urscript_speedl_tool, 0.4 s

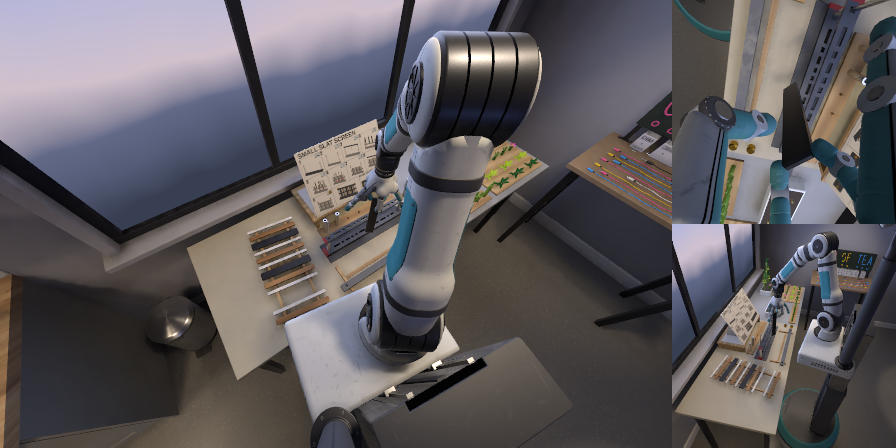R 141 677 533, -1 100 0, 8 0 100, 42, tips 0 -24 143, 100 -33 140, 22 23 145, -22 22 145, -89 -29 145. Base. Camera 1015, 0 83 55, 100 0 0

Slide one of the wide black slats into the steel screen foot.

speedl(in_tool([-0.155, 0.134, -0.051, -0.01, 0.00, -0.66]), a=5)
rq_move(211)
set_thumb([0.000, 0.000, 0.000])
set_index([0.000, 0.000, 0.000])
set_middle([0.000, 0.000, 0.000])
set_ring([0.000, 0.000, 0.000])
set_little([0.000, 0.000, 0.000])
set_base([0.000, 0.000, 0.000])
